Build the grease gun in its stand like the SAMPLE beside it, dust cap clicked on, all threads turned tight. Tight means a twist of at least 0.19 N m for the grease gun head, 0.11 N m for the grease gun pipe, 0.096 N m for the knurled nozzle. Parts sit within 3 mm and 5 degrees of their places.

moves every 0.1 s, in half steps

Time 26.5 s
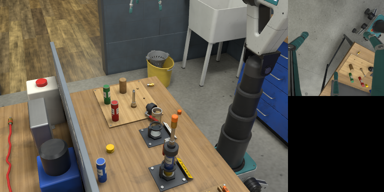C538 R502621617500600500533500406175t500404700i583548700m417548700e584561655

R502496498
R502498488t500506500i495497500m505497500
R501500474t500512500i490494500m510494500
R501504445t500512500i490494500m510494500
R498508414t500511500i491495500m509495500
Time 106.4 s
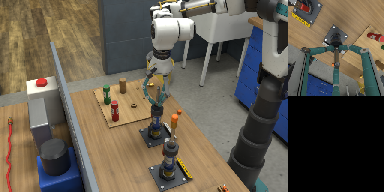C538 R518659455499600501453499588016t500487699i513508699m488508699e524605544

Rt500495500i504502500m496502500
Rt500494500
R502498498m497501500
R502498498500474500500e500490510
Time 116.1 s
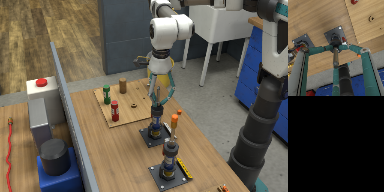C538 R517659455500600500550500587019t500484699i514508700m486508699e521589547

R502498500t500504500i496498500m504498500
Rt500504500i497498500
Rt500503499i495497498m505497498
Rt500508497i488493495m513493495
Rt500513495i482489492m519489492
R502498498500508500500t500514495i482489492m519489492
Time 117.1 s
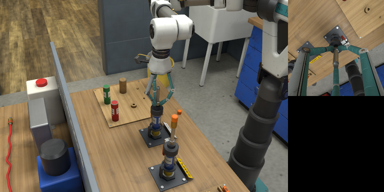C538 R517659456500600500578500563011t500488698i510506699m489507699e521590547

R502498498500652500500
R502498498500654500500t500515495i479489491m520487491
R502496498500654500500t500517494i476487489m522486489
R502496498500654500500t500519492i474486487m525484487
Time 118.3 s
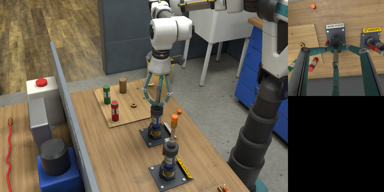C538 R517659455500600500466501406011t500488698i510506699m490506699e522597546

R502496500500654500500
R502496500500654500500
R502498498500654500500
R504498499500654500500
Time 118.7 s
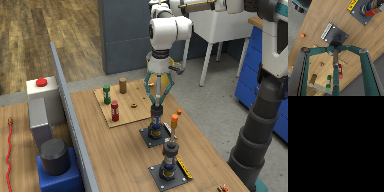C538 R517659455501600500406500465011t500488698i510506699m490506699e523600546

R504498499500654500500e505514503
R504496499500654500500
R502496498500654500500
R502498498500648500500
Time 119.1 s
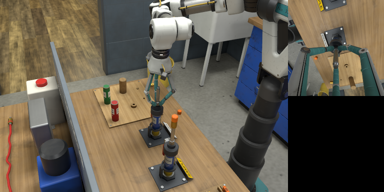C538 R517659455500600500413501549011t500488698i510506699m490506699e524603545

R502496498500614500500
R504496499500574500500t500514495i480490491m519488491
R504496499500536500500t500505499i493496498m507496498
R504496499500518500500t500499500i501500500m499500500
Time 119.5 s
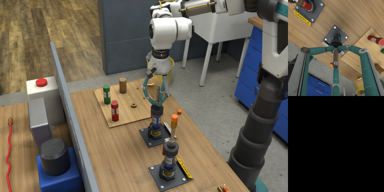C538 R517659455500600499449501586012t500487698i510506699m489506699e525605545

Rt500499500i501501500m499501500
R502498498t500499500i501501500m499501500
Rt500498500i501501500m498501500
Rt500497500i502502500m497501500
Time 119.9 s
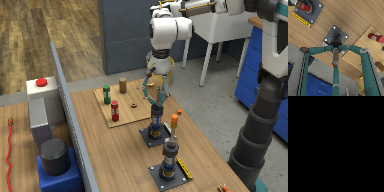C538 R517659455500600499452501588018t500484699i513507699m487508699e525605545

Rt500498499
Rt500499500i503502500m498501500
R502498498500474500500t500498501i503501500m498501500
R502498498500426500500
R502498498500382500500e495478505
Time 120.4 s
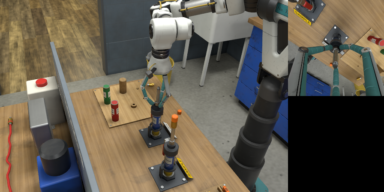C538 R517659455501600499441501581025t500481699i516509699m484510699e525605545

R504498499500356500500t500499500
R504498499500348502500
R504498501500346502500
R502498500500344500500
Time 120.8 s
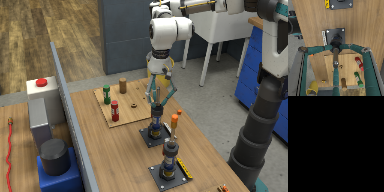C538 R517659455500600500401500511026t500480699i517509699m483510699e524601545

R502498498500344500500e496478509
R502496498500344500500
R502498498500344500500
R502496498500344500500
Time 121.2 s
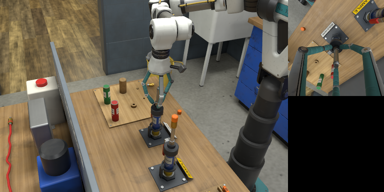C538 R517659455500600500428500430026t500480699i517509699m483510699e523598546

R502498498500344500500
R502498498500344502500
R504498499500346502500e498480510
R504496499500344502500
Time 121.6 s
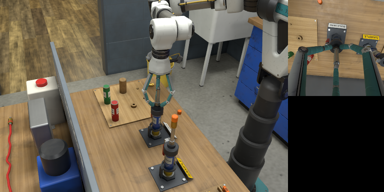C538 R517659455500600500508500400026t500480699i517509699m483510699e522596546

R504498499502344500500
R502498498502344500500
R502498498500344500500
R502498498500344500500
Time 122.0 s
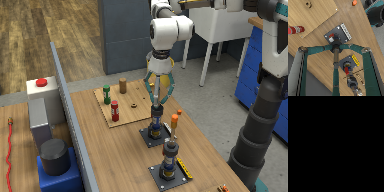C538 R517659455500600500582500442026t500480699i517509699m483510699e522593546

R502496498500344500500e499484512
R504498499500344502500
R502498498500346500500
R504498499500346500500
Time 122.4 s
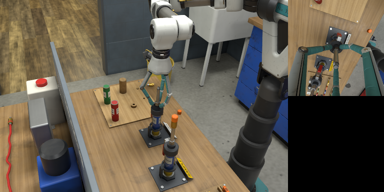C538 R517659455500600500597500526026t500480699i517509699m483510699e521591547

R502498500500344500500e500484510
R502498498500368500500t500504500i496498500m504498500
R502498500500414500500
R502498498500458500500t500504500i496498500m504498500
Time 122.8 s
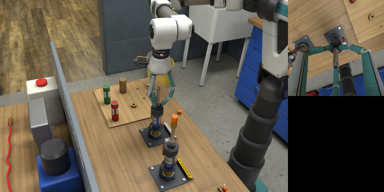C538 R517659455500600500556500583021t500483699i515508699m485509699e521589547

Rt500504500i496498500m504498500
Rt500504500m503498500
Rt500504499i494496498m507496498
Rt500509496i487492494m514492494
Rt500513495i483490492m518489492
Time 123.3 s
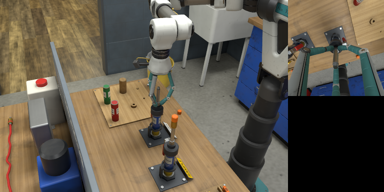C538 R517659455500600500547500588012t500487699i510506699m489507699e521589547

R504496499500508502500t500511496i484491493m516490493
R504496499500546502500t500512496i483491493m517490493
R504496499500588500500m518490492
R502496498500624500500t500512495
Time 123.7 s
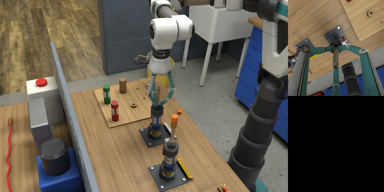C538 R517659455500600499570500572012t500487698i510506699m489507699e521589547

R502496498500638500500
R502496498500644500500e503508505
R502496498500644500500
R502496498500644500500
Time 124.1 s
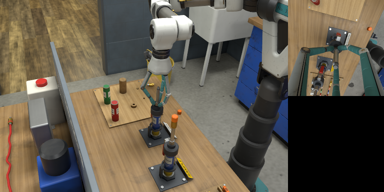C538 R517659455500600500600500500012t500488698i510506699m490507699e522591547

R502496498500644500500t500514495i479490491m519487491
R502496498500644500500t500512496i482491492m517488492
R504496499502644500500t500513496i481490492m518488492
R504496499502644500500t500512496i482491492m517489492e502510500
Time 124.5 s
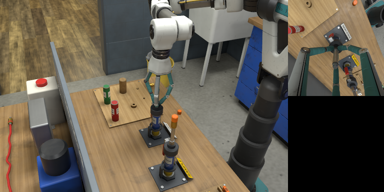C538 R517659455500600500568500427012t500487698i510505699m489507699e522594546

R504496499500646500500t500513496i481491492m518488492
R502496498500646500500t500512495i482492492m517489492
R502496498500646500500t500513495i481491491m518488491
R502496498500644500500t500512496i482492492m517489492
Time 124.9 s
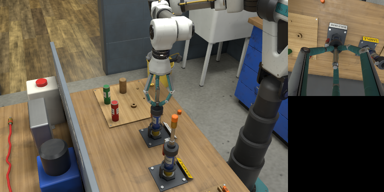C538 R517660455500600500493500400011t500487698i510505698m489506699e522596546

R502496498500642500500e503510503
R502496498500628500500
R502496500500610500500
R502496498500588500500
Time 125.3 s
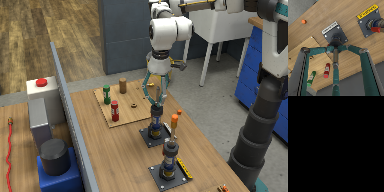C538 R517660455500600500430500428011t500487698i510505698m489506699e523598546

R504496499500572500500
R504496499500556500500
R504496499500546500500
R502496498500538500500t500514495i478492491m517485491
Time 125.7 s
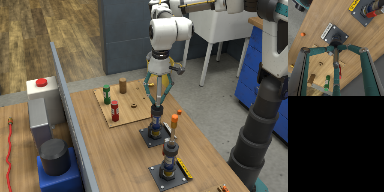C538 R517660455501600500411501454012t500487698i512504699m491508698e523599546

R502496498500534500500t500516494i474491489m519483490
R502496498500530500500t500519493i471490487m521481488
R502496498502526500500i471491488
R504496499502524500500m520480489
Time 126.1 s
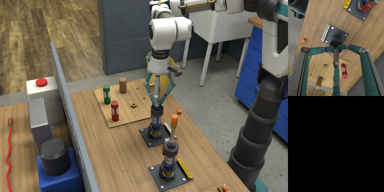C538 R517660455501600500405501470011t500488698i512503699m492508698e523600546

R504496499500524500500i470492488
R504496499500524500500
R502496500500522500500i470493488m519479489
R502496500500520500500i469494487m518478488
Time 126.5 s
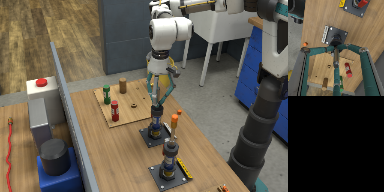C538 R517660455501600500402501482011t500488698i513503699m493508698e523601545

R502496498500520502500
R502496498500518502500i468495487m517477489
R502496498500516500500
R502496498500514500500t501518493i468496487m516476488
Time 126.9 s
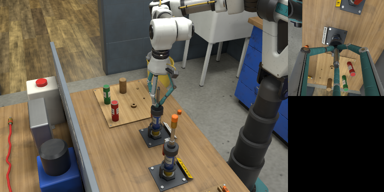C538 R517660455501600500400501491011t500488698i512503699m492508698e524601546

R502496498500512500500
hold
R502496498502506500500t501518493i467497487m516475488
hold
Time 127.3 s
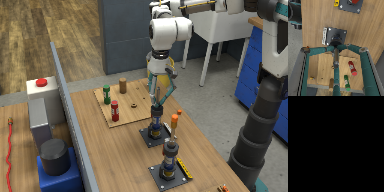C538 R517660455501600500400501495011t500487698i512503699m492508698e524601545

hold
Rt501518493i467498487m516474488
hold
Rt501509497i484497495m509489495
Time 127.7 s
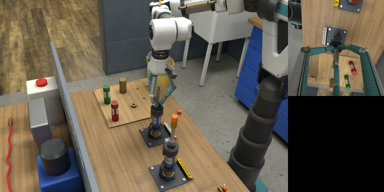C538 R517660455501600500400501496013t500487698i513503699m492508699e524601545

Rt500501500i500499500m501500500
Rt500499500i501500500m499500500
R504496499t500499500i501501500m498500500
Rt500498500i501502500m498500500
Rt500498500m498501500
Rt500497500i501502500m498501500
Rt500498500i502502500m497501500
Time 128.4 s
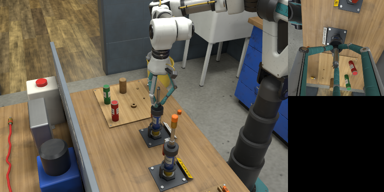C538 R517659455501600500400501496020t500482699i516506699m488510699e523601545

Ri502503500m496501500
Rt500499500i501503500m496500500
hold
Rt500499501m498500501
Rt500499501i500501500
hold
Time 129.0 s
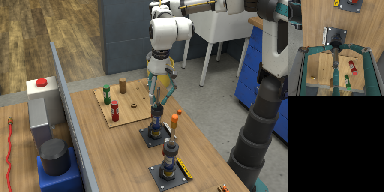C538 R517659455501600500400501496026t500480700i517510699m483510700e523601545

hold
R502484498e498486510
R502468498
R502438498e490460508
R502414500e485434503
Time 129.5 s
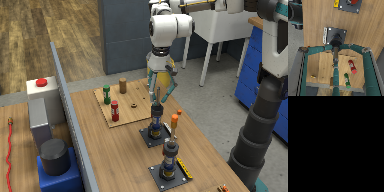C538 R517655455501600500400501496027t500480700i517510699m483510700e523598545

R503392505500502500500e484408509
R503384515500504500500t500497500i503501500m498501500e489396522
R502388537500514500500t500496500i503502500m497501500e501408543
R499398563500522500500t500497500e515414565
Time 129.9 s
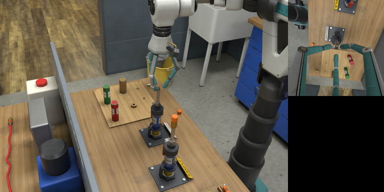C538 R517640457500600500400500498030t500478700i518510699m482511700e520583547

R496422595500532500500i501501500
R495450618500536500500
R496488632500538498500e564478630
R496518634500538498500e576492633
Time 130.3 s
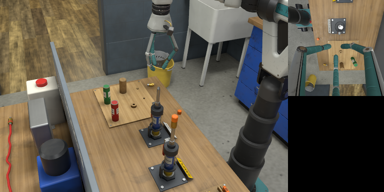C538 R516628475500600500402500518033t500477700i520512699m480511700e527575564

R493546629500538498500
R494566623502534500500
R495580618502532500500
R496590614502530500500
